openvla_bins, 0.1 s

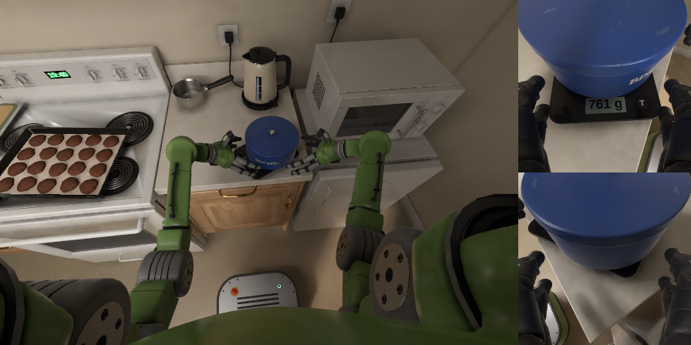R 150 -67 773, -68 3 73, 46 -76 46, 126, tips 19 -74 147, 18 74 147, -18 74 147, -18 -74 147. L -50 -61 769, 65 0 76, 51 74 -44, 126, tips 18 74 147, 18 -74 147, -18 -74 147, -18 74 147. Camera 690, 0 -52 -86

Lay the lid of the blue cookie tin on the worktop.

129 128 125 128 128 128 255 128 128 128 128 128 128 128 128 128 128 128 128 127 126 124 128 128 128 255 128 127 128 128 129 128 128 129 128 128 127 128
